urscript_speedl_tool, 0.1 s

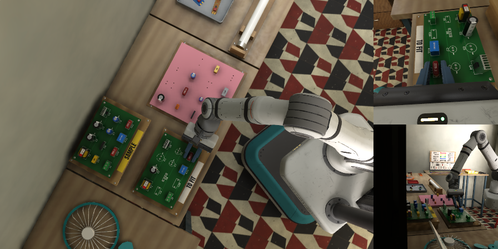R 8 1399 16, -35 67 -66, -89 -1 46, 22. Camera 1430, 0 100 9, 100 0 0

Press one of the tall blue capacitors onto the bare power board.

speedl(in_tool([0.000, 0.000, 0.000, 0.00, 0.00, 0.00]), a=5)
rq_move(205)
